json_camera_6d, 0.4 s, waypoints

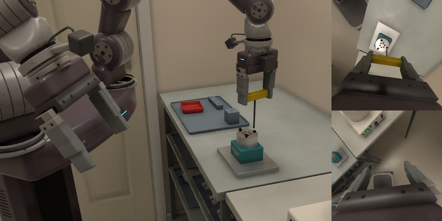R -95 47 488, 53 81 23, -33 45 -83, 94. L 237 -37 864, 5 92 38, 89 -22 41, 75. Base. Camera 503, -7 -92 -38
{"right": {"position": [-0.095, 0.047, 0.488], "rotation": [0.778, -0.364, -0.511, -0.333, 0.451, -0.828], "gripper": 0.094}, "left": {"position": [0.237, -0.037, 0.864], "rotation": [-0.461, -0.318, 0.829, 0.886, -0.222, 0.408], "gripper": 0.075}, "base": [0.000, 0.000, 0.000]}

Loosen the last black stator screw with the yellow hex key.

{"right": {"position": [-0.095, 0.047, 0.488], "rotation": [0.778, -0.365, -0.511, -0.333, 0.451, -0.828], "gripper": 0.094}, "left": {"position": [0.239, -0.037, 0.864], "rotation": [0.392, -0.375, 0.840, 0.918, 0.103, -0.383], "gripper": 0.065}, "base": [0.000, 0.000, 0.000]}
